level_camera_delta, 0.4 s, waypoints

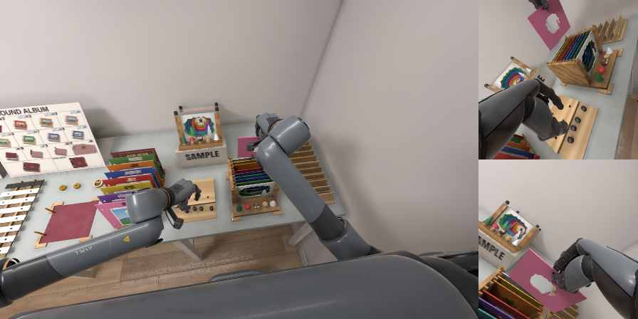R 75 487 433, -4 97 22, -16 -22 96, 0, tips 16 41 122, 24 53 124, 6 52 124, -14 42 56. L -169 638 264, 1 100 0, -45 0 -89, 12, tips 17 -26 123, 25 -67 124, 6 -43 74, -13 -40 66. Base. Head -8 55. Camera 776, 0 82 57, 100 0 0

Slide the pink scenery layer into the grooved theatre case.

R476515481499500500501t506534481i499482491m500482489r500500500 L501500500t499499500i500499501m500500500r500500499 B500500500
